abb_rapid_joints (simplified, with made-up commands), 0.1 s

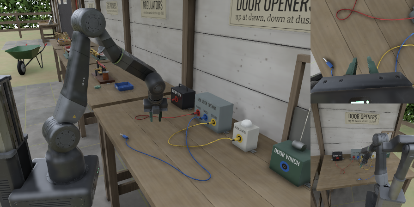R joints -31 28 96 26 46 -74, 449 246 96, 2 37 -93, 100 -3 0, 31. Torso joints 451. Base. Camera 365 -892 630, 7 93 -37, 100 -8 -2
MoveAbsJ [-31.0,28.4,96.2,25.7,45.8,-73.7], v10, fine, tool0;
g_MoveTo 30.6;
Set_torso [451.1];
Set_base [0.0,0.0,0.0];

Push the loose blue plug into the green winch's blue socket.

MoveAbsJ [-31.5,25.2,101.2,27.5,50.3,-90.3], v400, fine, tool0;
Set_base [-0.2,-0.1,0.0];
